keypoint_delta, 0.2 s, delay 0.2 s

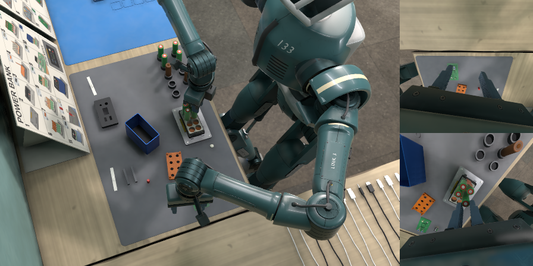R 66 1331 801, 0 100 0, 42 0 91, 17. L 41 1295 472, 0 100 0, -99 0 -14, 62. Base. Camera 1432, 5 88 47, 100 -6 0

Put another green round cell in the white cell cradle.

R498522501504500508497500494 L500500500
